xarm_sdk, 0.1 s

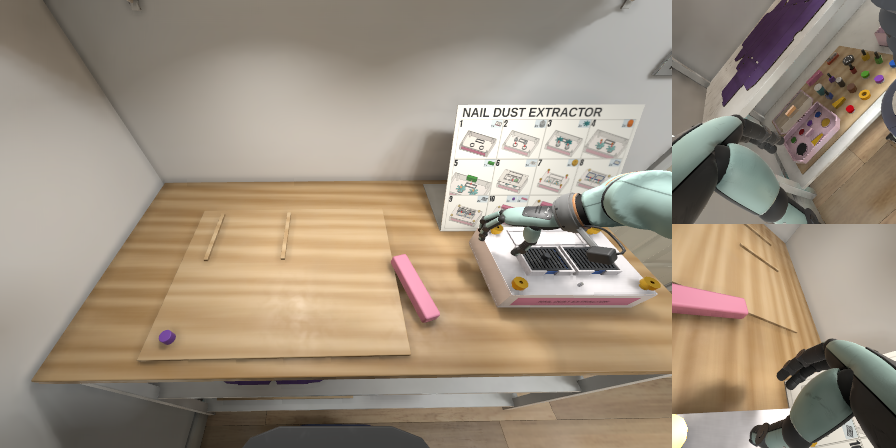R 484 -335 900, 2 1 -100, 64 77 2, 49, tips 12 8 105, 18 70 106, 3 70 105. L 70 331 469, 0 0 -100, -100 0 0, 81, tips 13 10 103, 18 -89 104, 3 -89 105. Base. Head 0 38. Camera 173 -1 1312, 66 0 -75, 0 -100 0
right.set_servo_cartesian([484.0, -334.7, 899.7, 178.7, 0.4, 140.2])
right.set_gripper_position(520)
right.move_thumb(12.2, 8.5, 104.5)
right.move_index(17.9, 70.4, 105.7)
right.move_middle(3.3, 70.4, 105.3)
left.set_servo_cartesian([70.1, 331.0, 469.1, 179.8, 0.2, -90.0])
left.set_gripper_position(850)
left.move_thumb(12.7, 10.3, 103.3)
left.move_index(17.8, -89.0, 104.3)
left.move_middle(3.4, -89.5, 105.3)
base.move(0.0, 0.0, 0.0)
head.move(0.0, 37.9)

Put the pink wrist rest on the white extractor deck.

right.set_servo_cartesian([475.4, -309.0, 893.9, 178.4, 0.5, 149.2])
right.move_thumb(12.3, 8.4, 104.6)
right.move_index(17.9, 70.5, 105.7)
right.move_middle(3.4, 70.3, 104.9)
left.set_servo_cartesian([70.1, 330.9, 469.2, 179.8, 0.2, -90.0])
base.move(0.0, -0.2, 0.0)
